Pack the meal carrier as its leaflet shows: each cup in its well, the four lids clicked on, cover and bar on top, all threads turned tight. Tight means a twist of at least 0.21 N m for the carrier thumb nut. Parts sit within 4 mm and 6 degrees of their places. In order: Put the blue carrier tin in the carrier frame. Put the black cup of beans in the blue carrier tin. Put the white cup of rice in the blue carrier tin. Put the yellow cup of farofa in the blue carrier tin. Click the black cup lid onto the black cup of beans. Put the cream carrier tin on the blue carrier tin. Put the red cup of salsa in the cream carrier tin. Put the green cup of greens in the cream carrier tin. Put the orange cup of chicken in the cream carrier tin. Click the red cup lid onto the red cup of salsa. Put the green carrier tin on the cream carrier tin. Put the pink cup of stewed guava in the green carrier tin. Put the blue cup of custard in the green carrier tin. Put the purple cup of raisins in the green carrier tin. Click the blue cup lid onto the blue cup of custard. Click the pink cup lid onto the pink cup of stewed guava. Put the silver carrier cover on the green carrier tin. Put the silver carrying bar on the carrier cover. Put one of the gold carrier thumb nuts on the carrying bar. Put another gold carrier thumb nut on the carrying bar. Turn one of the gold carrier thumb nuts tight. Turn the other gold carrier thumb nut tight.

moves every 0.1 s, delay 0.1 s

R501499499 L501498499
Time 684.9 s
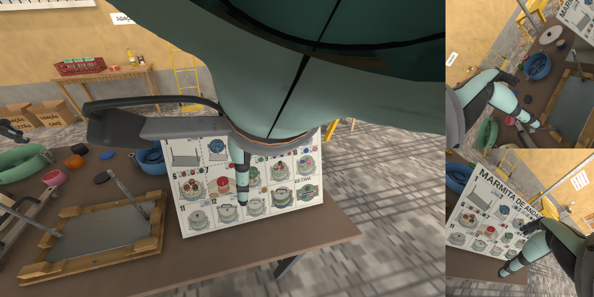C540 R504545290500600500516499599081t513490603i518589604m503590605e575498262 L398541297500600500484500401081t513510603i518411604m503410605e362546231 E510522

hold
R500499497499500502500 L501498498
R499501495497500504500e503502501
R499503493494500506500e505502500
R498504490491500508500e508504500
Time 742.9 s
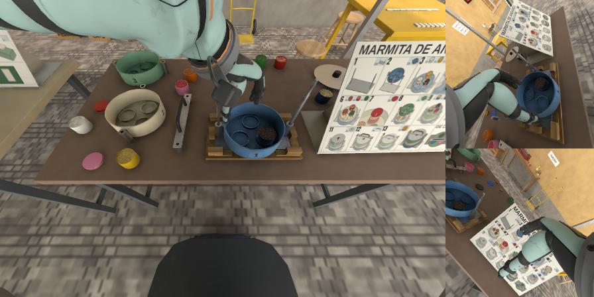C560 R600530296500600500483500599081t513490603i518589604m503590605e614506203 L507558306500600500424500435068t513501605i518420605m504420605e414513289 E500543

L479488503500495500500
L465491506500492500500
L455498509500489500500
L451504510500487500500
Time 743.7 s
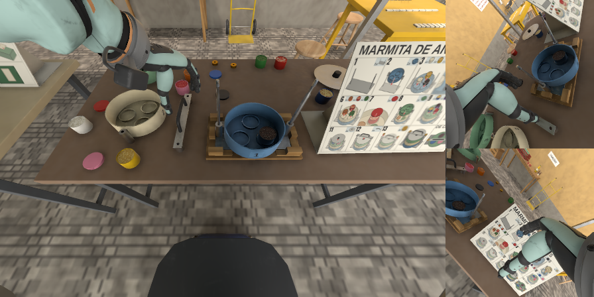C560 R600530296500600500483500599081t513490603i518589604m503590605e614506203 L475559313501600500444501417068t513501605i518420605m504420605e391516275 E500543

L451513510500490501500
L451513510500490500500
L451512510500490500500
L451512509500490501500
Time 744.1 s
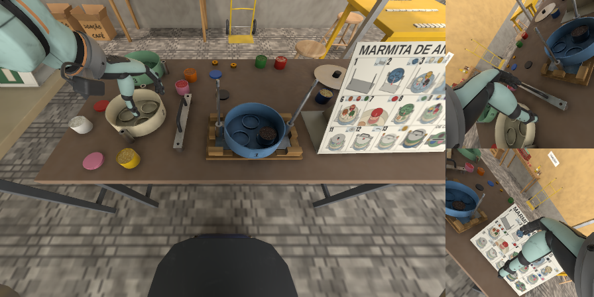C560 R600530296500600500483500599081t513490603i518589604m503590605e614506203 L453565318501600500457501409068t512501605i518420605m504420605e378521262 E500543

L451512509500490501500
L452512510500491500500
L452512510500491500500
L451512510500490501500
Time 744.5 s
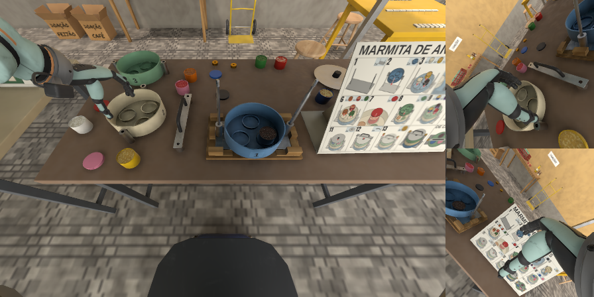C560 R600530296500600500483500599081t513490603i518589604m503590605e614506204 L431571323501600500471500404068t512501605i518420605m504420605e371525250 E500543

L451512510500490501500
L452512510500490501500
L452512510500490501500
L452512510501490500500
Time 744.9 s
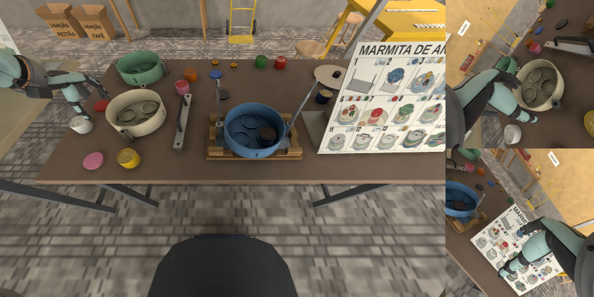C560 R600530296500600500483500599081t513490603i518589604m503590605e614506204 L410577328500600500486500401068t512501605i518420605m504420605e369527242 E500543

L452513510501490500500
L452514509500489501500
L453516509500487501500
L455518509501487501500
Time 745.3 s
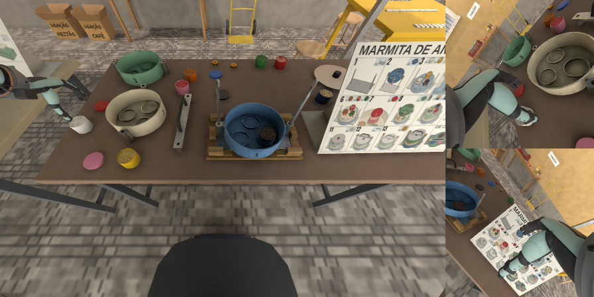C560 R600530296500600500483500599081t513490603i518589604m503590605e614506204 L388584333501600499502499400068t512501605i518420605m504420605e368528239 E500543

L461521508501490501500
L468523507500493500500
L481519504500495500500
L493513502501497501500
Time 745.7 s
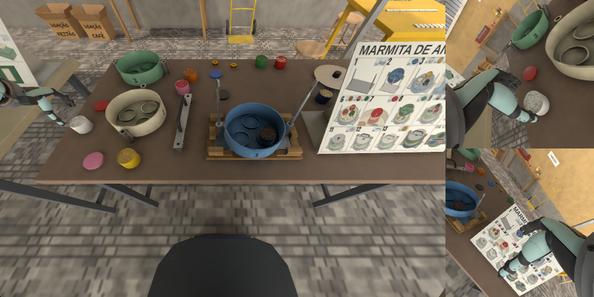C560 R600530296500600500483500599081t513490603i518589604m503590605e614506204 L372594336501600499516499401068t512501605i518420605m504420605e368530242 E500543

L499506500e502498505
Le501499504
hold
hold
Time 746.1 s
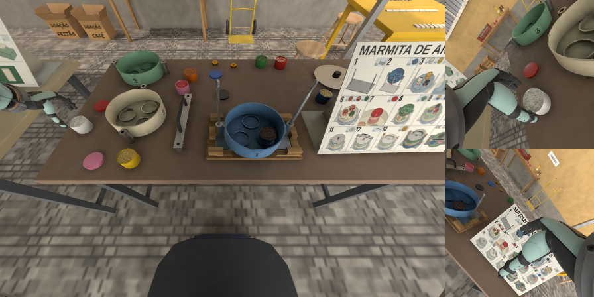C560 R600530296500600500483500599081t513490603i518589604m503590605e614506203 L371597336500600500517500402068t512501605i518420605m504420605e368531243 E500543

L501504500t500498500i500502500m500502500
L501510500t500496501i500504501m500501500
L501516500t500499500i500501500m500502500
L501519500t500495500i500504500
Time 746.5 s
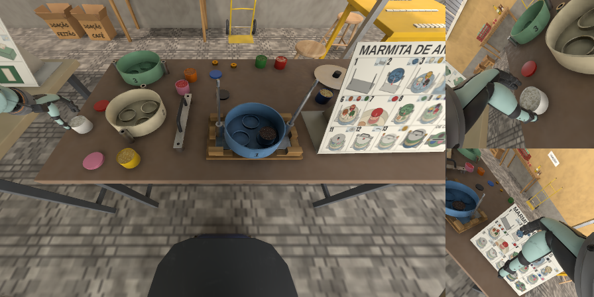C560 R600530296500600500483500599081t513490603i518589604m503590605e614506204 L371600337500600500517500402064t513499605i518423606m504421605e368531244 E500543

L501516499t500489500i500507500m500504500
L501510499t500501500i500499500m500501500
L500504499m500499500
L500500499
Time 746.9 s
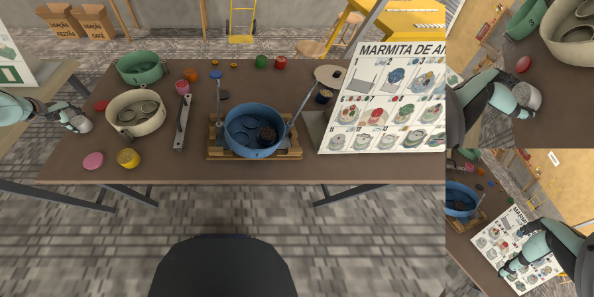C560 R600530296500600500483500599081t513490603i518589604m503590605e614506203 L371607337500600500517500402057t513495605i518426606m504424605e368533246 E500543

Lm500499500
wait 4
L501498499
hold
hold
Li500502500m500503500
Lt500494500i500508500m500508500
Lt500491500i500510500m500510500
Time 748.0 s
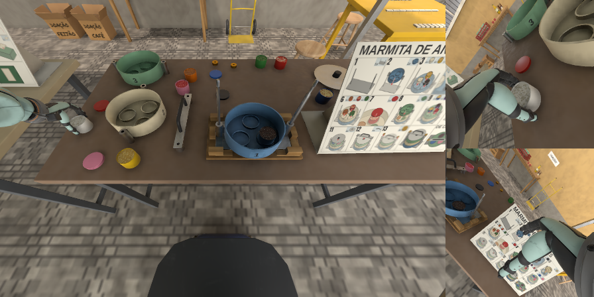C560 R600530296500600500483500599081t513490603i518589604m503590605e614506203 L372607337500600500517500402064t512499605i518423606m504423605e368533246 E500543

Lt500491500i500504500m500505500
Lt500498500i500504500m500504500
Lt500501500i500502500m500501500
Lt500497500i500506500m500502500
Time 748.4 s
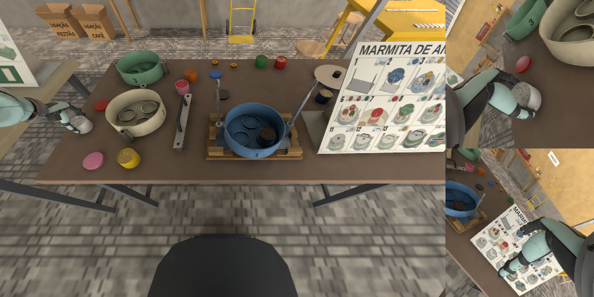C560 R600530296500600500483500599081t513490603i518589604m503590605e614506203 L372607337500600500517500402050t513493605i518430606m504431606e368533246 E500543

Lt501490499i500507499m500503499
hold
L500497499t501489499i499507499m500504499
L500496499t501488499i499509499m500505499
L501492499
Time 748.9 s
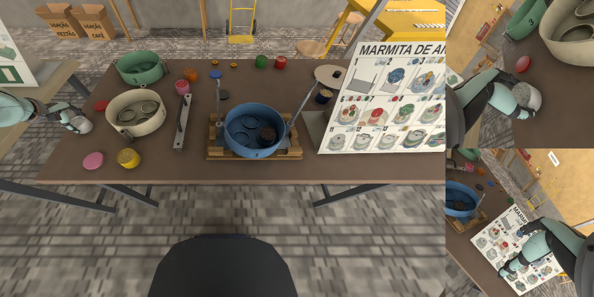C560 R600530296500600500483500599081t513490603i518589604m503590605e614506203 L372607337500600500517500402048t513493605i518432605m504432605e368533246 E500543

L501486499t500488499
L501474499
L502461498
L506453497500501500500
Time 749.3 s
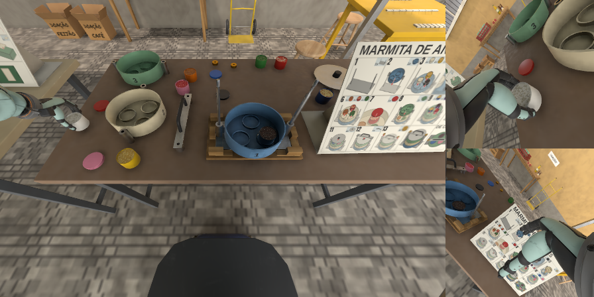C560 R600529296500600500483500599081t513490603i518589604m503590605e614506203 L372601337500600500517500402048t513493605i517432605m504433605e368532244 E500543

L512450495
L520452493500502499500
L528457490
L536465487499502500500
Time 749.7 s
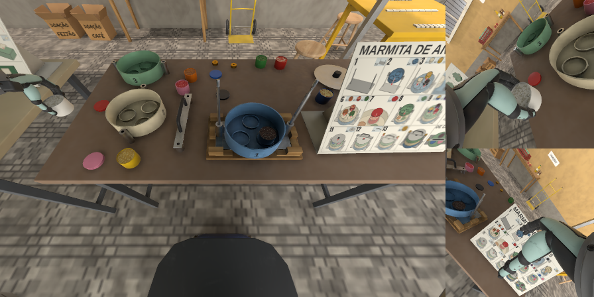C560 R600530296500600500483500599081t513490603i518589604m503590605e614506204 L377581335500600501516501401048t513493605i517432605m504433605e368528239 E500543

L542473485
L546482484500502500500
L549489483
L550495482
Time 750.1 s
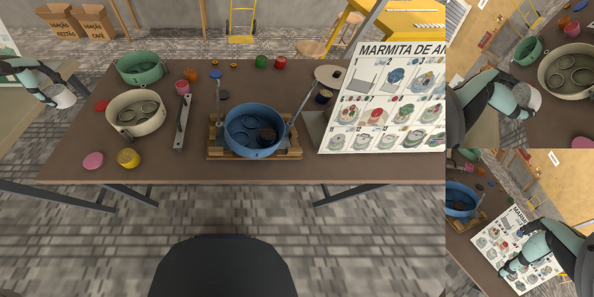C560 R600530296500600500483501599081t513490603i518589604m503590605e614506204 L394569329500600501513501401048t513493605i517432605m504433605e368526237 E500543

L550498482499501499500
L550498482499502499500e505496517
L550499482
L551499482500502500500
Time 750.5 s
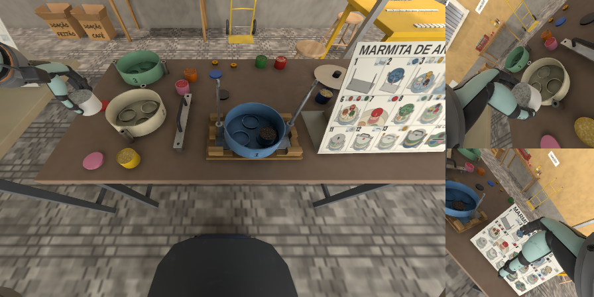C560 R600530296500600500483501599081t513490603i518589604m503590605e614506204 L416568321500600500512500401048t513493605i517432605m504433605e369525241 E500543

L551499482
L550498483500502499500
L549498483
L549499482
